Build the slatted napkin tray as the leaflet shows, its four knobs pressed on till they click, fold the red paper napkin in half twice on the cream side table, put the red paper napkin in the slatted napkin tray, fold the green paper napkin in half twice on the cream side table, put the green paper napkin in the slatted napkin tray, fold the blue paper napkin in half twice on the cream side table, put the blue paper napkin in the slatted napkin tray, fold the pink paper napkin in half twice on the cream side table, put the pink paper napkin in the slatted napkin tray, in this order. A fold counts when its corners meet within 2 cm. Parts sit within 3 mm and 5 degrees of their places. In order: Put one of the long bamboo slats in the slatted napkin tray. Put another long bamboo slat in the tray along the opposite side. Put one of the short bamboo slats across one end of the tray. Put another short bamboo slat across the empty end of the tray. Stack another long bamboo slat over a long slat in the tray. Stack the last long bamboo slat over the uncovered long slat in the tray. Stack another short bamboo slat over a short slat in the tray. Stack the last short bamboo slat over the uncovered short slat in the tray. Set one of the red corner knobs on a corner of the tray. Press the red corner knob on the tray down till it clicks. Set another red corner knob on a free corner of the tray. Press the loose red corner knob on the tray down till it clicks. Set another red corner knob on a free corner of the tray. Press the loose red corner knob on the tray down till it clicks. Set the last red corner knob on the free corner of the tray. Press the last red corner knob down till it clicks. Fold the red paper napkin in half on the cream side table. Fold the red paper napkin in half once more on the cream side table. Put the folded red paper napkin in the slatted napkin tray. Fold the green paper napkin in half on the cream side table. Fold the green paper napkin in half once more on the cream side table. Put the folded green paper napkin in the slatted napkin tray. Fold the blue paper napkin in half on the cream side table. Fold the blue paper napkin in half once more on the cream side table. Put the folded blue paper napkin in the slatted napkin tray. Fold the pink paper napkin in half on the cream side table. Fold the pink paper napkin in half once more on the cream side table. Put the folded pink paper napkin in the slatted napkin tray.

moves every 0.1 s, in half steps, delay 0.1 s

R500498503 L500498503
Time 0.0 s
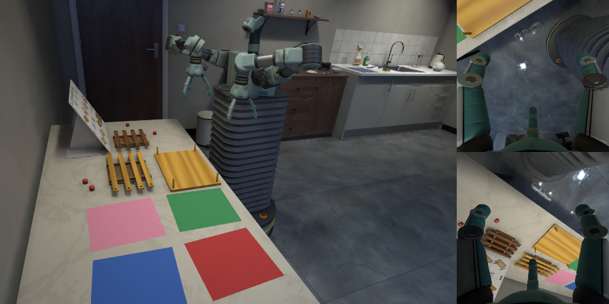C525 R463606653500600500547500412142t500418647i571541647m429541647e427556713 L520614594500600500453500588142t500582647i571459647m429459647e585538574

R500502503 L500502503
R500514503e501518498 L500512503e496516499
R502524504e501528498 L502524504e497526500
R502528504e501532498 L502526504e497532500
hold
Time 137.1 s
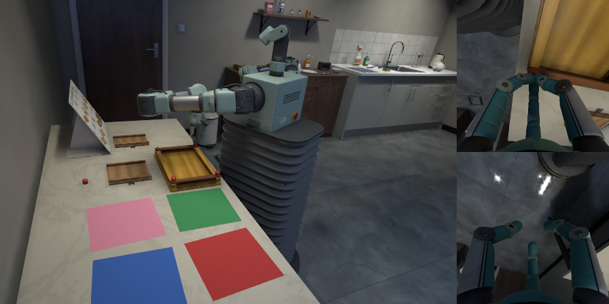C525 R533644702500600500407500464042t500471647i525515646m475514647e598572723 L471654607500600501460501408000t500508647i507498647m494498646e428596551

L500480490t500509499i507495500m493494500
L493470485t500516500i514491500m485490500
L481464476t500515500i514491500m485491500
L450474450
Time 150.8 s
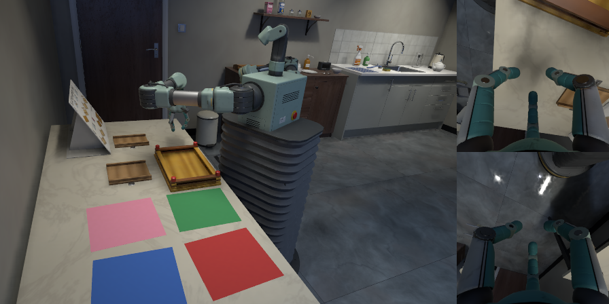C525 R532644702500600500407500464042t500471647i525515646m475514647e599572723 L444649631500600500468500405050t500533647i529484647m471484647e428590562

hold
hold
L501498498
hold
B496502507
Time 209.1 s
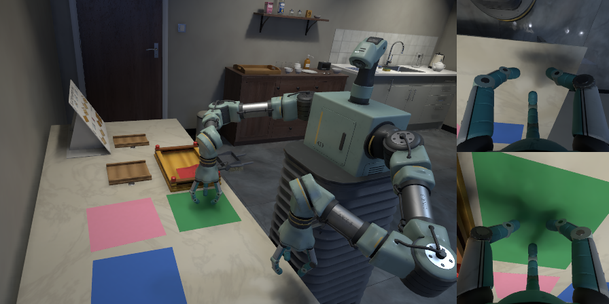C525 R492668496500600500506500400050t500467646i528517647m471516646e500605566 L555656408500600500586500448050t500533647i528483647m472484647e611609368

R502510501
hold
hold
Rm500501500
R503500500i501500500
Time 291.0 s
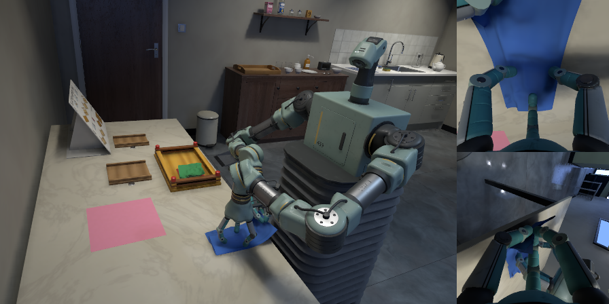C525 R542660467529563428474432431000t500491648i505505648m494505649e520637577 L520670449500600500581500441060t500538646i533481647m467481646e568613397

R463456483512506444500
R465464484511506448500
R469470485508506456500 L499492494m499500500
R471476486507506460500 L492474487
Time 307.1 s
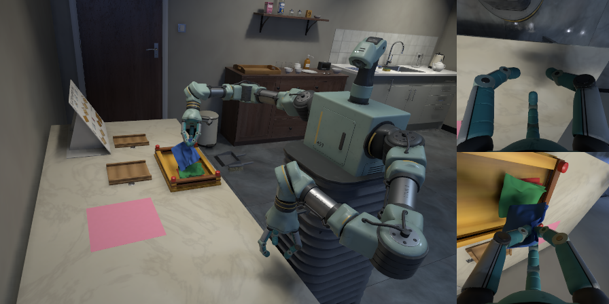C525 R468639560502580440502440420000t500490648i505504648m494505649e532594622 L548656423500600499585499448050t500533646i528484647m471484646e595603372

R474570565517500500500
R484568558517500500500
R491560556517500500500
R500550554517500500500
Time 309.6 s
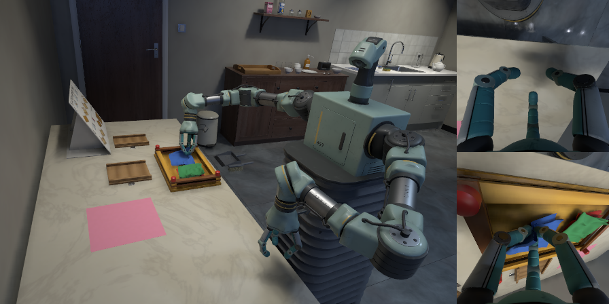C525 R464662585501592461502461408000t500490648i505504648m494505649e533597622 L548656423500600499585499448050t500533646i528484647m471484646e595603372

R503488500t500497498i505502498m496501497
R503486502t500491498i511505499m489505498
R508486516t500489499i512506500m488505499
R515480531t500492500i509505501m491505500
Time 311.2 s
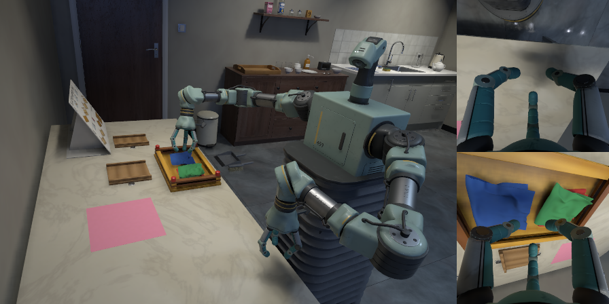C525 R459652557497595470501470405050t500467646i528516646m472517647e523599613 L548656423500600499585499448050t500533646i528484647m471484646e595603372

R464514329512504507500
R466514328512504507500
R466514328512504507500
R467516329512504507500
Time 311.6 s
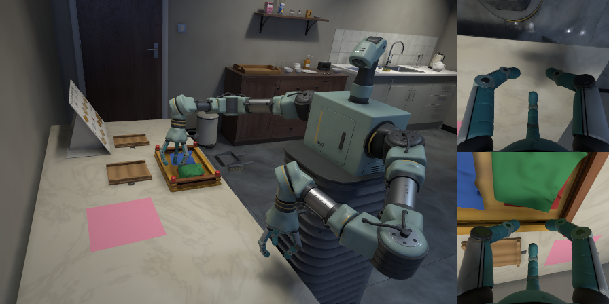C525 R453655530494597477500477403050t500467646i528516646m472517647e510605593 L548656423500600499585499448050t500533646i528484647m471484646e595603372

R466516331512506507500
R466516331514504508500
R467520326514504508500i504506503
R466516331514504508500i502502501
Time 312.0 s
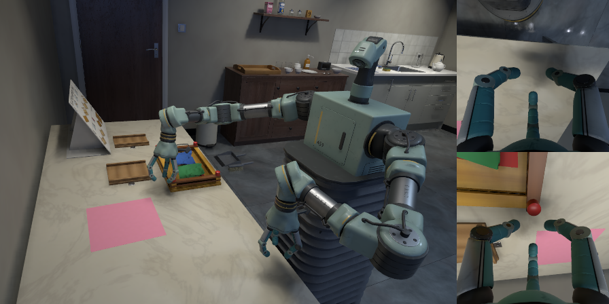C525 R447658505490598484498484401049t500467646i528516646m472517647e501607566 L548656423500600499585499448050t500533646i528484647m471484646e595603372

R468514342511504508500
R471512354510504507500
R477514383508504506500
R484514414506502505500
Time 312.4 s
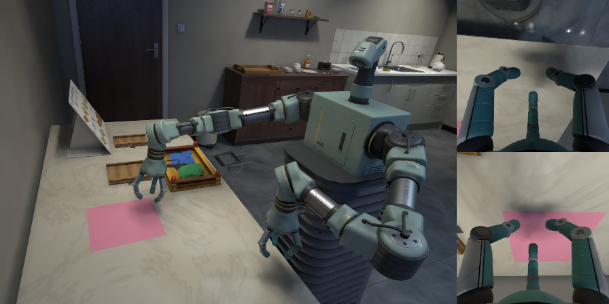C525 R441660480487599491496490401050t500467646i529516647m472517647e500604535 L548656423500600499585499448050t500533646i528484647m471484646e595603372

R491512451
hold
hold
hold
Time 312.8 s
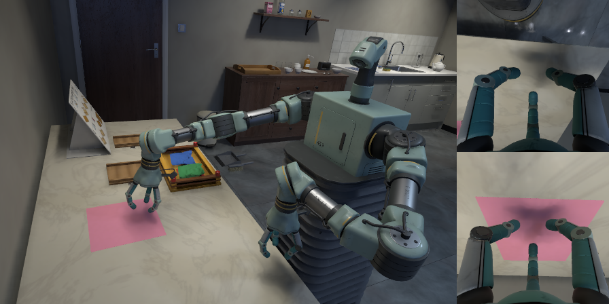C525 R440662474486599493496492400050t500467646i529516647m472517647e503602524 L549656423500600499585500448050t500533646i528484647m471484646e595603372

R505498504
hold
hold
hold
R506496505
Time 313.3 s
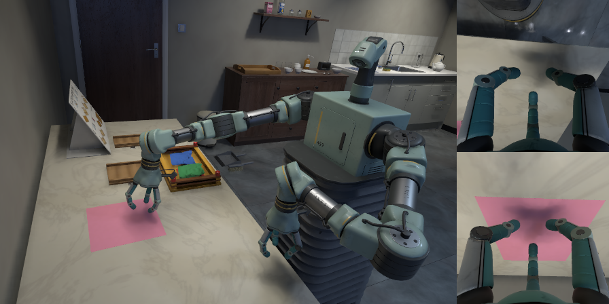C525 R440662473485599492496492400050t500467646i529516647m472517647e503602524 L549656423500600500585500448050t500533646i528484647m471484646e596603372

R507496508
hold
hold
hold
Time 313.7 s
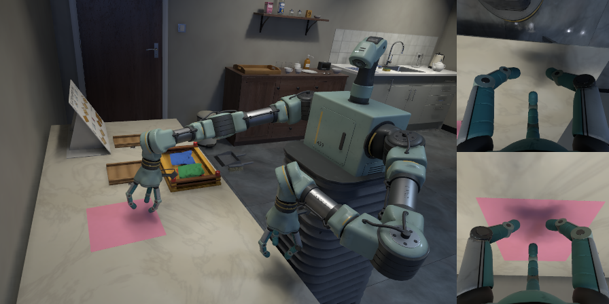C525 R440662474485599492496492400050t500467646i529516647m472517647e502602525 L549656423500600499585499448050t500533646i528484647m471484646e596603372

R503512502
R503528502
R506538502
R505536504
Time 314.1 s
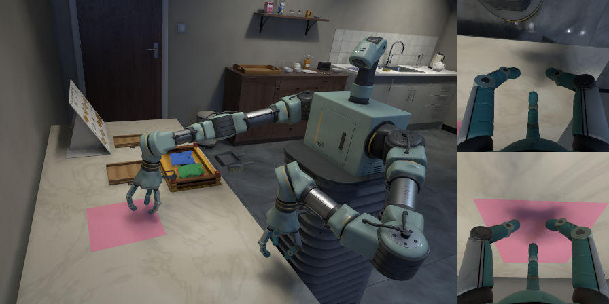C525 R440667474486599492496492400050t500467646i529516647m472517647e503604524 L549656423500600500585500448050t500533646i528484647m471484646e596603372

R505522504
R506510505
R518500509501500498500
R530500517502502497500
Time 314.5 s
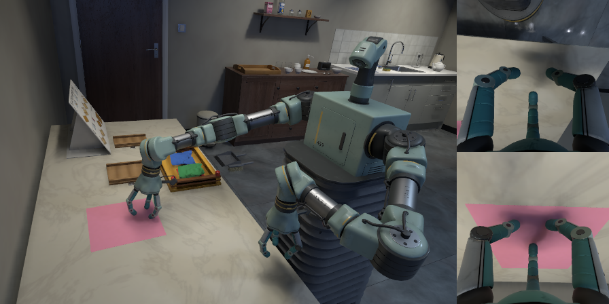C525 R440669474486599493496492400050t500467646i528516646m472517647e503605524 L549656423500600500585500448050t500533646i528484647m471484646e596603372

R548500526503502492500
R561500535506500489500
R573500542507500488500
R580500544508500486500
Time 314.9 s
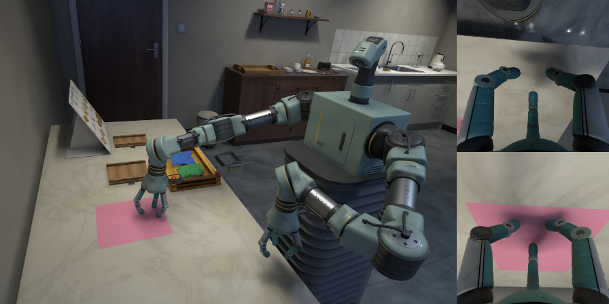C525 R450670479491600496495495400049t500467646i527517646m472517647e502610534 L549656423500600500585500448050t500533646i528484647m471484646e596603372

R578500543508500486500i502500500
R573500539508500486500
R561500532506500489500
R548500526504500491500
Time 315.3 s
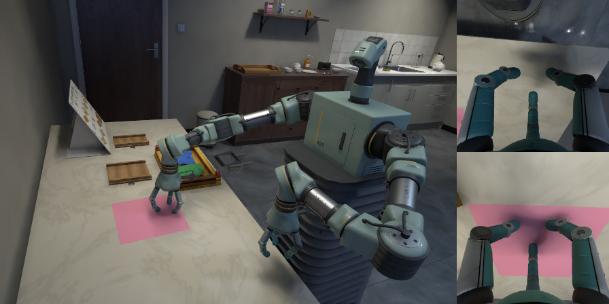C525 R462670485498600499495499400050t500467646i528516646m472517647e502612544 L549656423500600500585500448050t500533646i528484647m471484646e596603372

R530498517i502500501
R516496509
R503480502
R494464495500498500500
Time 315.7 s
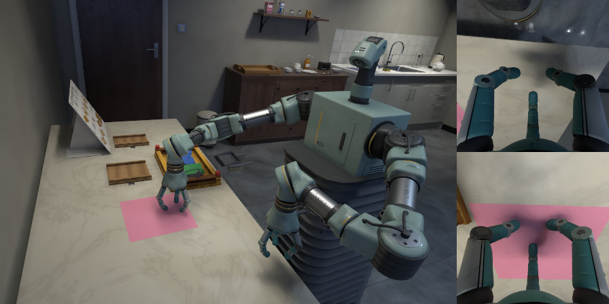C525 R465670487500600500495500400050t500467646i530516647m472517646e501612547 L548656423500600499585499448050t500533646i528484647m471484646e596603372

R469460485500492500500
R445468474500484500500i499500500
R435482470500482500500
R441490472500484500500
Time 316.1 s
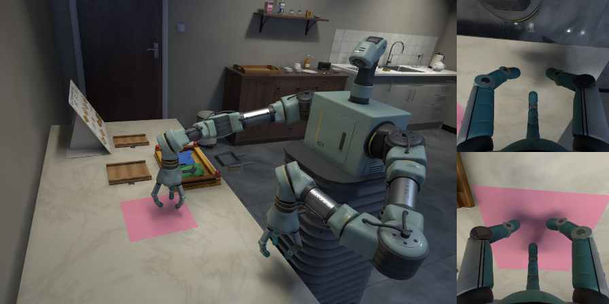C525 R456664483501600500503500400050t500467646i529516647m472517646e501608539 L548656423500600499585499448050t500533646i528484647m471484646e595603372

R463494483
R483496493499494502500
hold
hold
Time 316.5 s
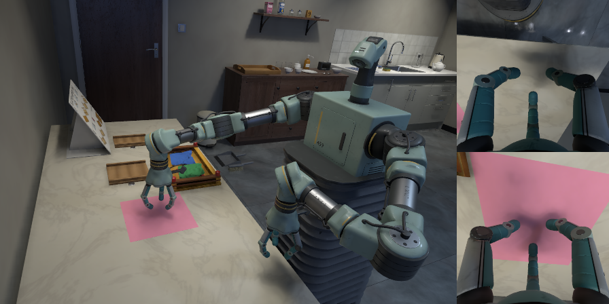C525 R452664481500600500506500400050t500467646i529516647m472517646e501606532 L549656423500600500585500448050t500533646i528484647m471484646e595603372

hold
hold
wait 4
R505510504
R508522506
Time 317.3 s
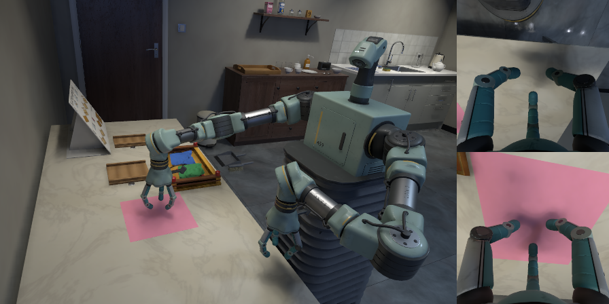C525 R452664481500600500506500400050t500467646i529516647m472517646e501606532 L549656423500600499585500448050t500533646i528484647m471484646e596603372

R508532506
R506530505
R505518504
R507508500
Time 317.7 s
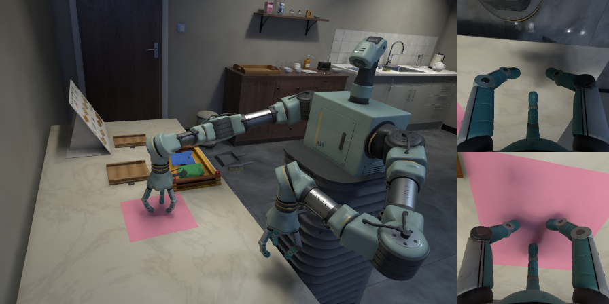C525 R453670481500600500507500400050t500467646i529516647m472517646e502609533 L548656423500600499585499448050t500533646i528484647m471484646e596603372

R520500497
R538500493
R562500484
R584500477i501501500
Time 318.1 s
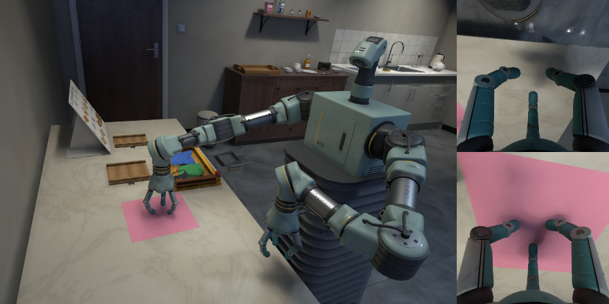C525 R456670480500600500506500400049t500467646i528516647m472517646e502611535 L549656423500600500585500448050t500533646i528484647m471484646e596603372

R600498472500502500500
R606498471m499500500e500512517
R610498469501502498500
R608498468
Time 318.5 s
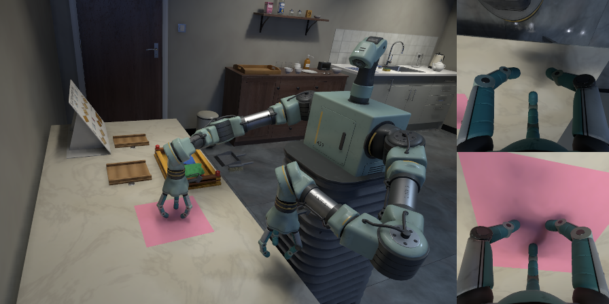C525 R473670475499600500505500400050t500467646i528516646m471517646e502613540 L549656423500600500585500448050t500533646i528484647m471484646e595603372

R608498468
R608498468i502501500
R607498470500502500500
R607498470m501500500
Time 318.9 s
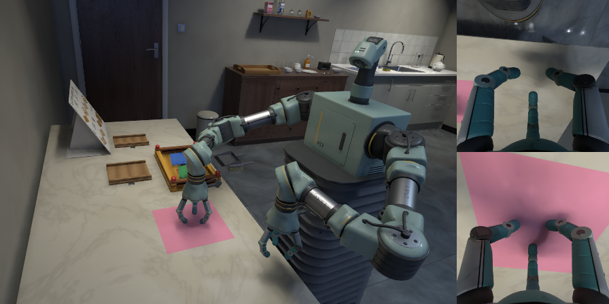C525 R488670470500600500505500400050t500467646i529517646m471516646e503614539 L549656423500600500585499448050t500533646i528484647m471484646e595603372

R607498470i501501501
R607498470
R607498470
R607500470e512508457
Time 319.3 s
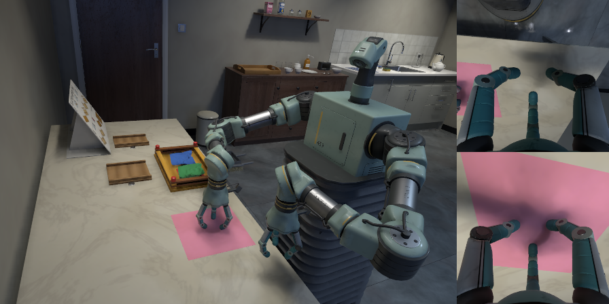C525 R506670465499600500504500400050t500467646i529517646m472516646e503613534 L549656423500600500585500448050t500533646i528484647m471484646e595603372

R604500470501502498500i501500501e514508451
R597500473
R581498478
R562498484i503501501
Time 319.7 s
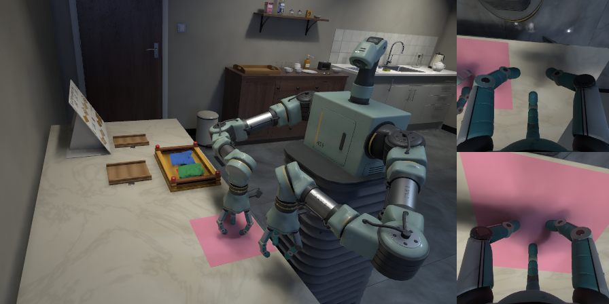C525 R524670459500600500504500400049t500467646i527516646m472516646e505614527 L549656423500600500585500448050t500533646i528484647m471484646e595603372

R537498490
R518496496 L502498504502500501500
R506478502 L505498506508504506500
R502458507496500499500 L514500511516510512500
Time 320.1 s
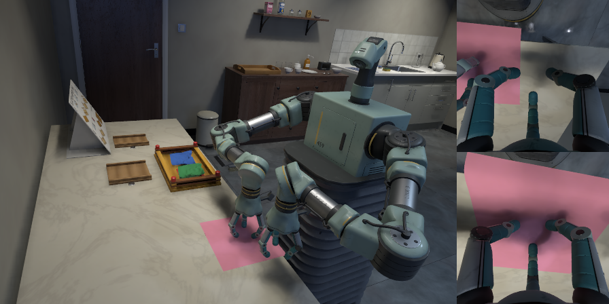C525 R529670458500600501503501400050t500467646i529517647m472516646e506613524 L549656423500600500585500448050t500533646i528484647m471484646e596604372

R507440525482496497500 L525504516532520521500
R513440550467490491500i499500499e481516600 L536506522543526529500
R522458581446484485500i499499499 L544508528552532541500
R528480603430480483500 L547508530554534548500
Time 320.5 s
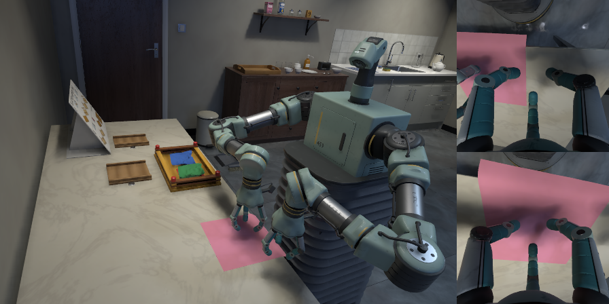C525 R531661463505599486507486401050t500467646i529517647m472516646e503613536 L553657427487597523576524440050t500533646i528484647m471484646e613613369

R530494617420480483500 L547510530554534552500
R530500617419480485500e600612768 L546510529550534554500
R530506611421484489500e623572760 L541516528545528553500e650528519
R528510603424488491500 L539522529542520554500
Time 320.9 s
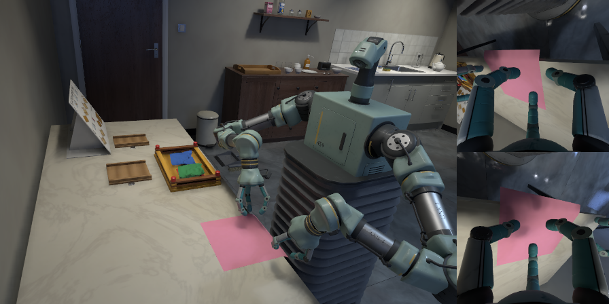C525 R535660478516585450514448416050t500467646i529516646m472517646e516632578 L559659432470581550555557439050t500533646i528484647m471484646e641619369

R523526584435500497500 L528538523534504545500
R512550554454518501500 L514558518521486533500
R507566525473530503500 L502566514510474520500
R502566504486532502500 L494562511504470508500
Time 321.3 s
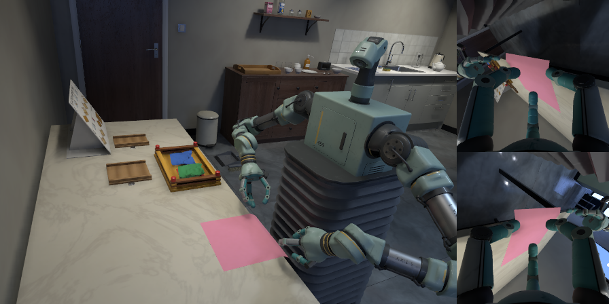C525 R539664490516563424512423438050t500467646i529516646m472517646e538636605 L563665436454562563538578451050t500533646i528484647m471484646e657625374

R501548496494524501500 L494544508502476504500
R501524496497514500500
hold
hold
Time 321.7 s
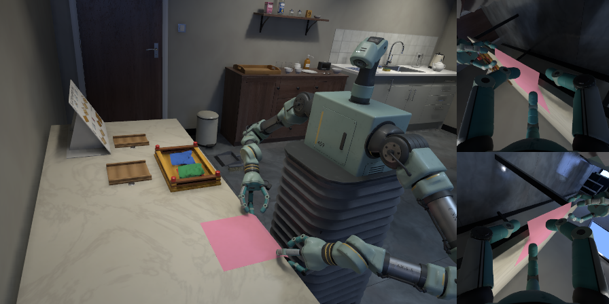C525 R538672490506560420504420440050t500467646i529516646m472517646e545641606 L562672437445560558541580457050t500533646i528484647m471484646e660629378

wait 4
R500498500 L502498501
hold
hold
hold
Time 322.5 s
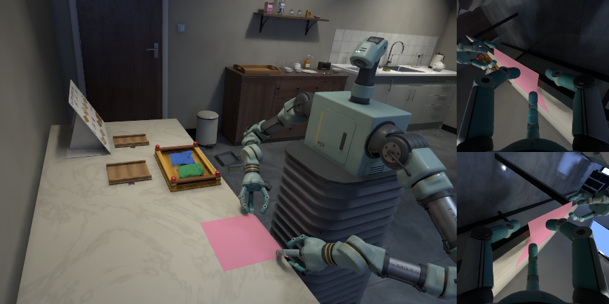C525 R538672490505560420504420440050t500467646i529516646m472517646e545642606 L562672437445560558542580457050t500533646i528484647m471484646e660629378

R503500485 L492498511
R507500470 L485498521
R513498455 L479498535
R517498453t500504500i497498500m503498500 L480498537t500496500i496502500m503501500
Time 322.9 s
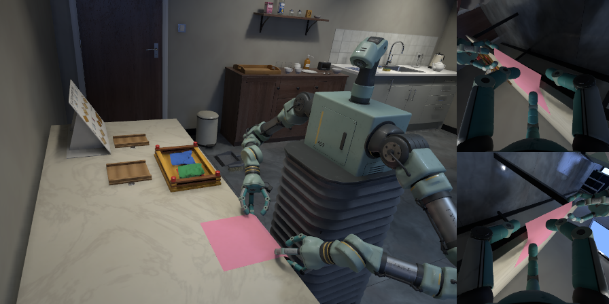C525 R539673485505560420504420440050t500467646i529516646m472516646e545645602 L559673440445560558542580457049t500533646i528484647m471484646e657632379

R516496465i496498500m504498500 L486496532t500495500i495503500m504502500
R514496478t500504500i496498500m504498500 L493494522
R508494489t500504500i496498500m504498500 L498494516t500495500i495503500m504502500
R508494493t500504500i496498500m504498500 L500494513t500495500i495503500m504502500
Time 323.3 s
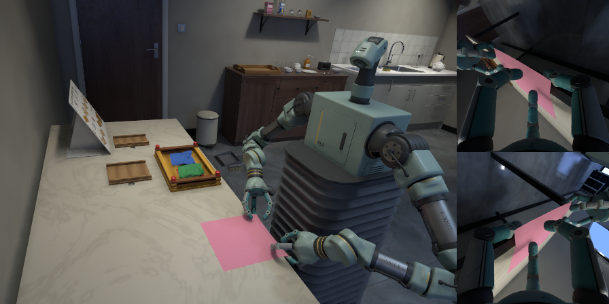C525 R541672481505560420504420440040t500472646i525514646m476514646e545649597 L558672443445560558542580457039t500527646i523487647m475486646e655636381

R506494495t500504500i496498500m504498500 L499494512i495503500
R506494495t500504500i496498500m504498500 L500494510t500495500i495503500m504502500
R506494495t500504500i496498500m504497500 L498494509t500496500i495503499
R505494496t500504500i496498500m504497500 L500494507t500495500i495503499m504502500
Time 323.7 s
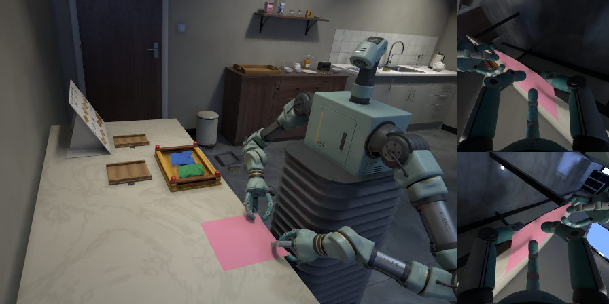C525 R542672480505560420504420440030t500477646i520512646m480512646e545650595 L557672445445560558542580457027t500521646i517490647m479488646e654637382

R504494501t500504500i496498500m504497500 L502494504t500495500i495503500m504502500
R503494502t500504500i496498500m504498500 L504494501t500495500
R501494506t500504500i496498500m504498500 L504494498t500495500i496502500m504502500
R501494506t500504500i496498500m504498500 L502492497t500495500i496503500m504502500
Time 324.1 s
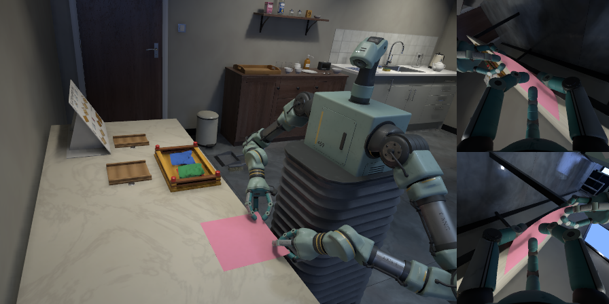C525 R542671480505560420504420440019t500483646i515509647m486509647e544650595 L558671445445560558542580457015t500514646i512493647m484490646e654637381

R498494506t500504500i496497500m504498500 L502492497t500495500i496503500m504502500
R498494506t500504500i496497500m504497500 L501492496t500495500i496502500m504502500
R496494505t500504500i496497500m504497500 L502494497t500495500i495502500m504502500
R499494504t500504500i495498500m504497500 L502494497t500495500i495502500m504503500
